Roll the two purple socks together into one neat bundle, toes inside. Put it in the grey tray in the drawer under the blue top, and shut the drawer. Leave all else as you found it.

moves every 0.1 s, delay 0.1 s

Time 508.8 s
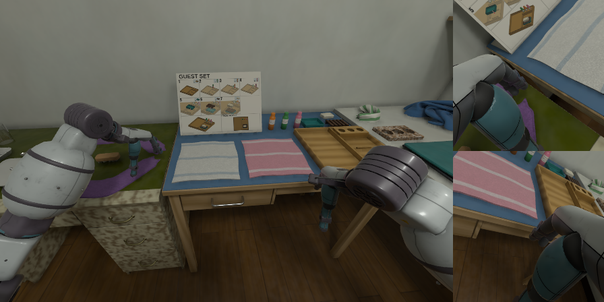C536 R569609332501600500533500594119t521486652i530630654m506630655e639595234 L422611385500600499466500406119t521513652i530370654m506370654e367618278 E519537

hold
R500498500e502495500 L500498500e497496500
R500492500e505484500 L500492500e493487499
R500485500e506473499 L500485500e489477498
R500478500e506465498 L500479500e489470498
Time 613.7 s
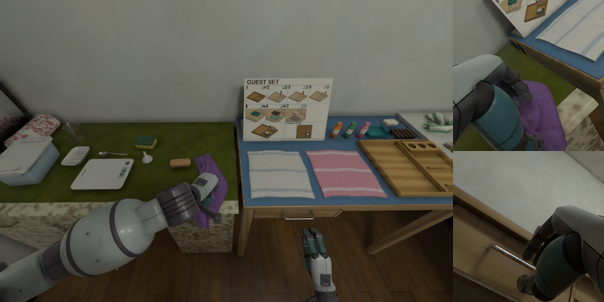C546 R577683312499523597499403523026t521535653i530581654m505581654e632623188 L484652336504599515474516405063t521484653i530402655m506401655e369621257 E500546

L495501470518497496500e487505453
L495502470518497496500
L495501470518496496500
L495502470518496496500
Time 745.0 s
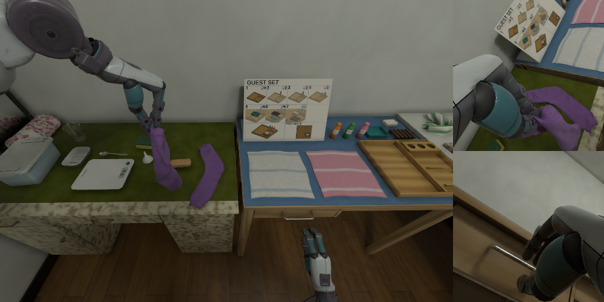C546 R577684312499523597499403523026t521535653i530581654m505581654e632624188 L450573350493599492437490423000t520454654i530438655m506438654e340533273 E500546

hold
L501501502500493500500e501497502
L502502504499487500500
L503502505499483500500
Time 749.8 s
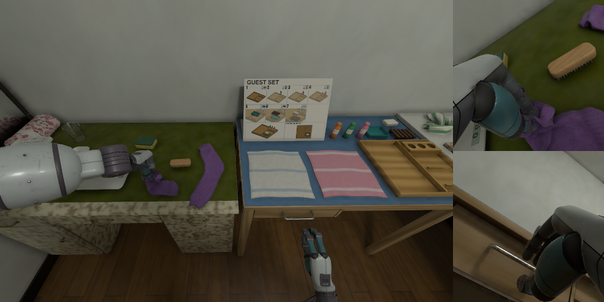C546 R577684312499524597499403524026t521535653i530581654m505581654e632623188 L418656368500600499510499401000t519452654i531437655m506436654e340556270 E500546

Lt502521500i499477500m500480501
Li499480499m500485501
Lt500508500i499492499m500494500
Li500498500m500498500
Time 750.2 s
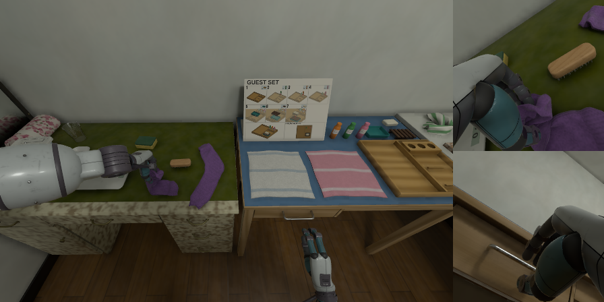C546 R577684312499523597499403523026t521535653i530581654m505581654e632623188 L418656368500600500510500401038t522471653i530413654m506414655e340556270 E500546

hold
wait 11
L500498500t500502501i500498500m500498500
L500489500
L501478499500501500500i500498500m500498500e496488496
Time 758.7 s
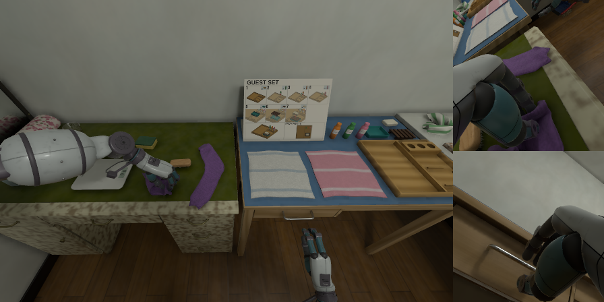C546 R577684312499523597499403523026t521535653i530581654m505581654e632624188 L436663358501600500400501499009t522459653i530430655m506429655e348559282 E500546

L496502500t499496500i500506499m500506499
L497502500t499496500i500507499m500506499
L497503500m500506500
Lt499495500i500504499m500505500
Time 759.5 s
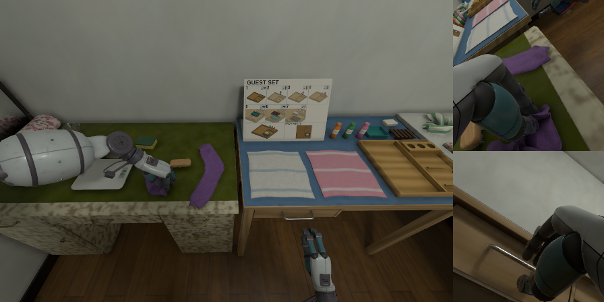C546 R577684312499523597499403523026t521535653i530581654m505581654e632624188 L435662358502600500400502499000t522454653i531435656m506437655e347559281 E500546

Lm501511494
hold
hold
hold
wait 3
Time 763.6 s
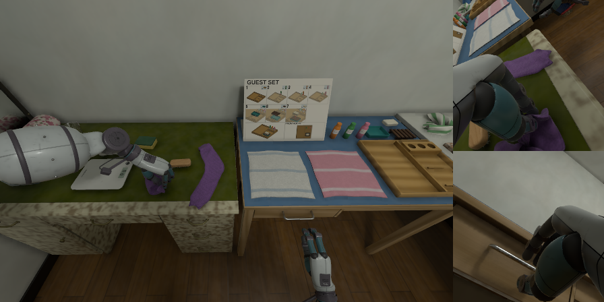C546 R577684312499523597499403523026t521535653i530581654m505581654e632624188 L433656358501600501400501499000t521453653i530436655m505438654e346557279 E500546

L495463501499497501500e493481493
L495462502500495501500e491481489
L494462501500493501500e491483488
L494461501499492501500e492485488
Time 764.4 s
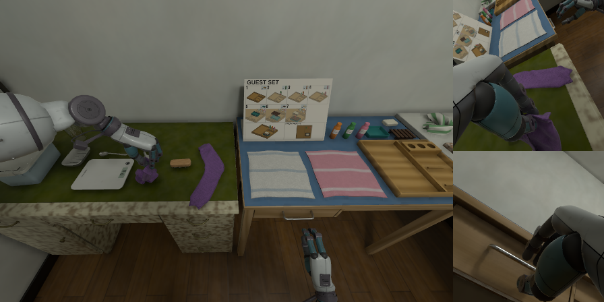C546 R577684312499523597499403523026t521535653i530581654m505581654e632624188 L429625359497600500402498481000t520453653i530436655m505438654e339543270 E500546

L501462497499491501500
L505464495499490502500
L510466493499490502500
L513468492498490502500
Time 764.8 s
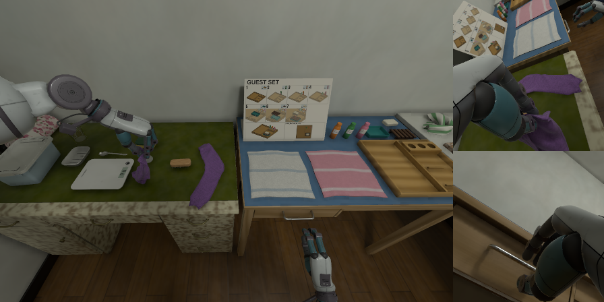C546 R577684312499523597499403523026t521535653i530581654m505581654e632623188 L430609357496600499405495468000t520453653i530436655m505438654e337538266 E500546

L514470490498490502500e499486497
L515470490498489503500e499484498
L515470490499489503500
L516471490498490503500
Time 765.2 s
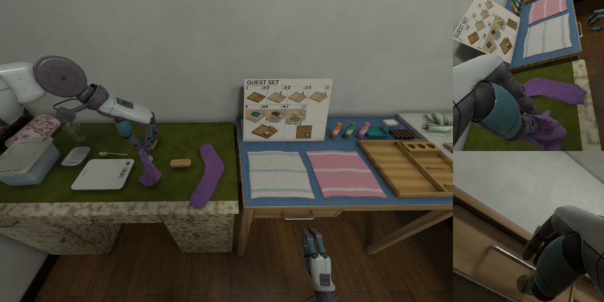C546 R577684312499523597499403523026t521535653i530581654m505581654e632623188 L435597353492600495411491455000t520453653i530437655m505438654e336533265 E500546

L516469490498490502500
L515470490498490502500
L515470489499489503500e504483504
L515470490499489503500
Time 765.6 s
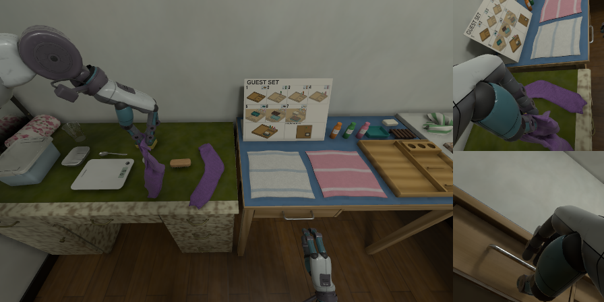C546 R577684312499523597499403523026t521535653i530581654m505581654e632623188 L441585349490599492419487443000t520453653i530437655m505438654e337528266 E500546

L516469490498490503500
L514473490498491502500
L509482494499494501500
hold
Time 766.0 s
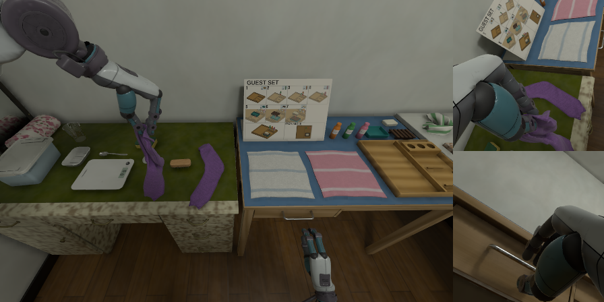C546 R577684312499523597499403523026t521535653i530581654m505581654e631624188 L447573345488599489428484432000t520453653i530437655m505438654e339522269 E500546

L500499500
hold
hold
hold
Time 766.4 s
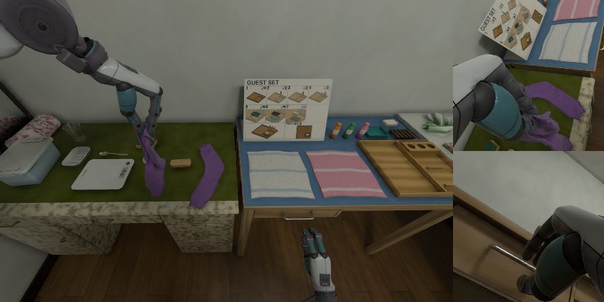C546 R577684312499523597499403523026t521535653i530581654m505581654e632624188 L447573344488599488429483432000t520453653i530437655m505438654e340521269 E500546

hold
hold
hold
hold
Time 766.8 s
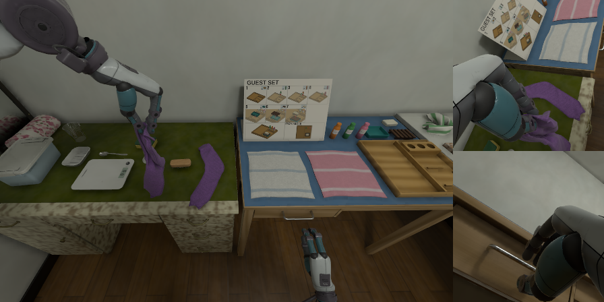C546 R577684312499523597499403523026t521535653i530581654m505581654e632624188 L447573344488599488429483432000t520453653i530437655m505438654e340521269 E500546

hold
hold
hold
hold
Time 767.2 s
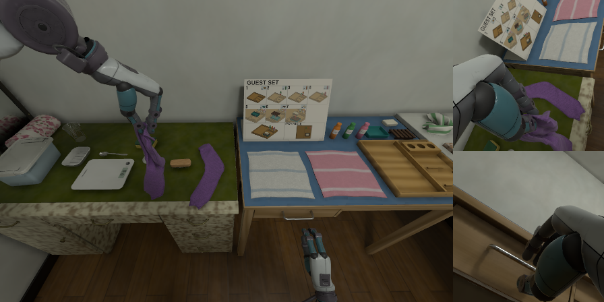C546 R577684312499523597499403523026t521535653i530581654m505581654e632624188 L447573344488599488429483432000t520453653i530437655m505438654e340521269 E500546

hold
hold
hold
hold
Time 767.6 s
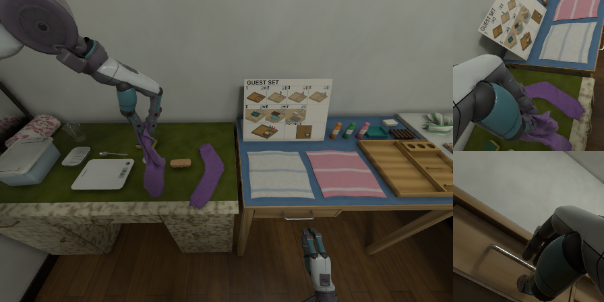C546 R577684312499523597499403523026t521535653i530581654m505581654e632624188 L447573344488599488429483432000t520453653i530437655m505438654e340521269 E500546

hold
hold
hold
hold
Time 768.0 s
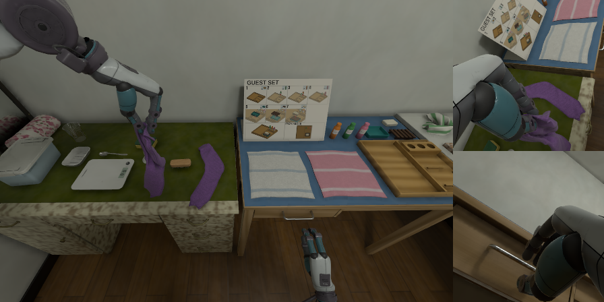C546 R577684312499523597499403523026t521535653i530581654m505581654e632624188 L447573344488599488429483432000t520453653i530437655m505438654e340521269 E500546

hold
hold
hold
hold
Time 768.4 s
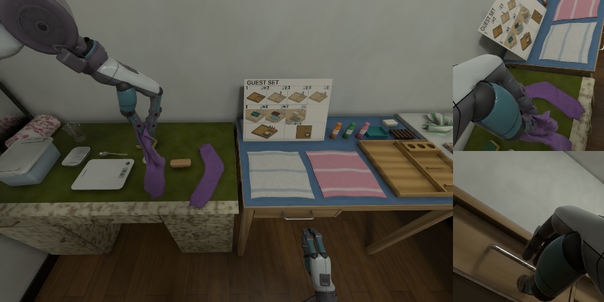C546 R577684312499523597499403523026t521535653i530581654m505581654e632624188 L447573344488599488429483432000t520453653i530437655m505438654e340521269 E500546

hold
hold
hold
hold
hold
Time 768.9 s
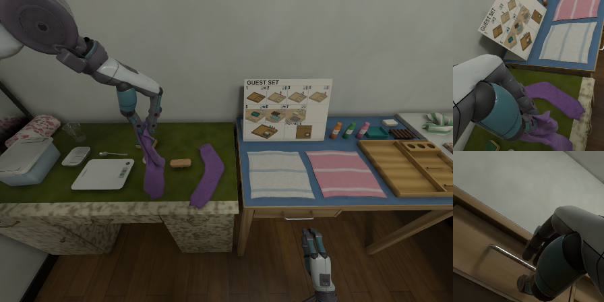C546 R577684312499523597499403523026t521535653i530581654m505581654e632624188 L447573344488599488429483432000t520453653i530437655m505438654e340521269 E500546

hold
hold
hold
hold
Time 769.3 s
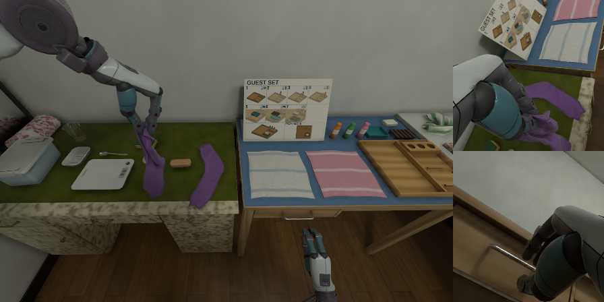C546 R577684312499523597499403523026t521535653i530581654m505581654e632624188 L447573344488599488429483432000t520453653i530437655m505438654e340521269 E500546

hold
hold
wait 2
L509507489498497502500
L518513479496495504500
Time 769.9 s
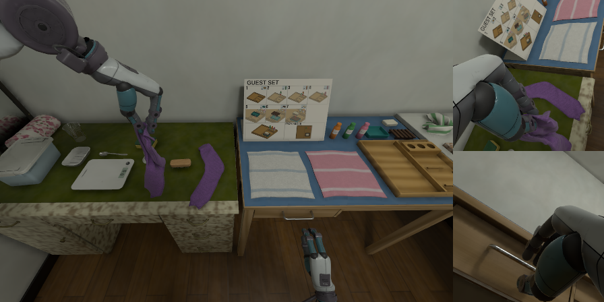C546 R577684312499523597499403523026t521535653i530581654m505581654e632624188 L447573344488599488429483431000t520453653i530437655m505438654e340521269 E500546

L523516473495495505500e511491516
L523516474495495505500
L522517475496495504500
L521520476496496504500
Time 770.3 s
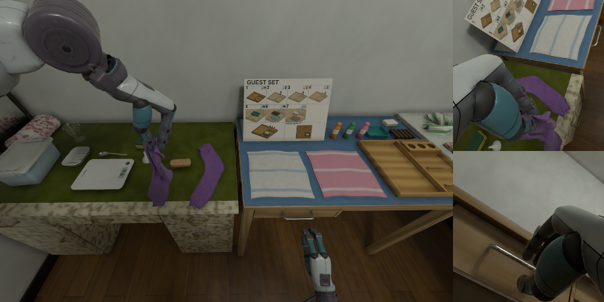C546 R577684312499523597499403523026t521535653i530581654m505581654e631624188 L456579333483597480436474428000t520453653i530437655m505438654e343518275 E500546

L520524479497497503500
L520527482497497502500
L520529485498498501500e512504519
L519530486499499501500e513503519
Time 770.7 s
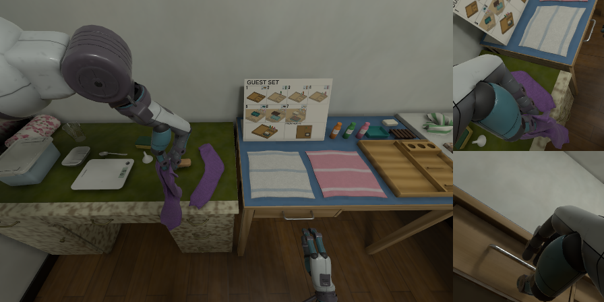C546 R577684312499523597499403523026t521535653i530581654m505581654e632624188 L464589325480595475441468426000t520453653i530437655m505438654e348519283 E500546

L518531487499499501500
L517531487
L517532487
L517532488500499499500
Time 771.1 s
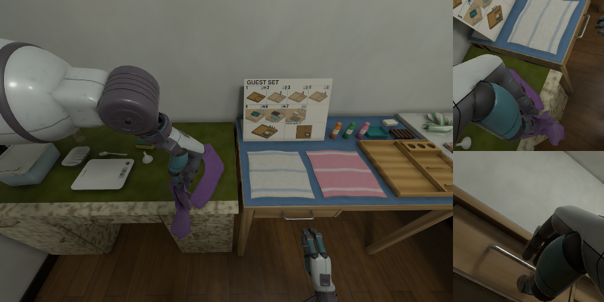C546 R577684312499523597499403523026t521535653i530581654m505581654e632624188 L471601319479594474442466426000t520453653i530437655m505438654e354521291 E500546

L515533489501499499500e512515516
L514533490502499498500e510515513
L512534491503500498500e508519511
L512534492504500497500e506523509
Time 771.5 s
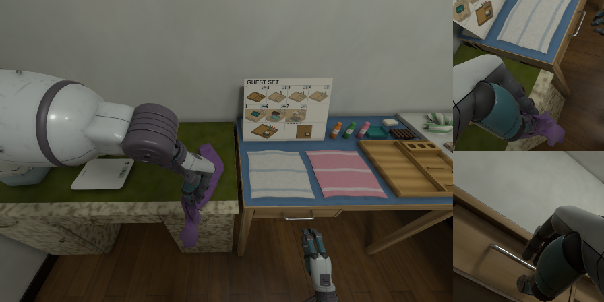C546 R577684312499523597499403523026t521535653i530581654m505581654e632624188 L477615315480595475443468425000t520453653i530437655m505438654e359528298 E500546

L510537493505500496500e504528506
L510535494506500496500e502529504
L509536494506500496500e503531503
L509536496506500495500e503530501
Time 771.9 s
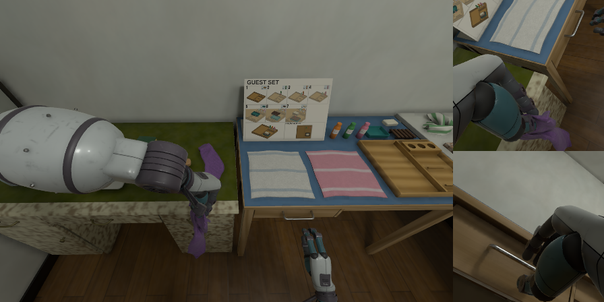C546 R577684312499523597499403523026t521535653i530581654m505581654e632624188 L482630313485597481441476423000t520453653i530437655m505438654e362538301 E500546

L507536501506500495500
L505533507506500495500
L502531512507500495500
L500528517508500494500
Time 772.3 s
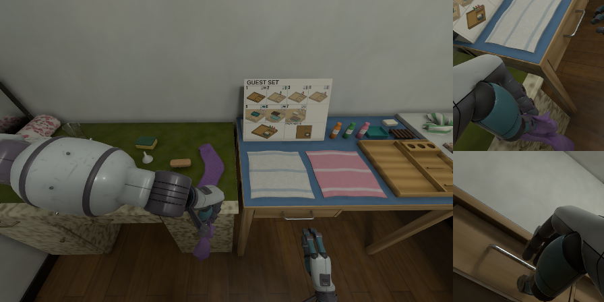C546 R577684312499524597499403524026t521535653i530581654m505581654e632624188 L485644314491599488440485422000t519453653i530437655m505438654e363550301 E500546

L499524520507499495500e494519491
L499520522506499496500e497515494
L499515524505498497500e499511496
L499512525504496497500e500510497
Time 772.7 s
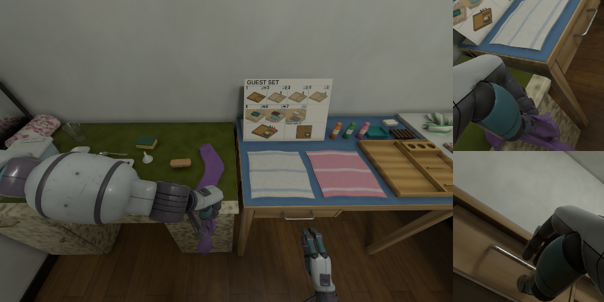C546 R577684312499523597499403523026t521535653i530581654m505581654e632623188 L486653322497600497440496420000t519453653i530437655m505438655e361558298 E500546

L499508525503494497500e501508499
L498506524503492498500e503509500
L498503524503490499500e505509502
L498501524503489499500e505508502
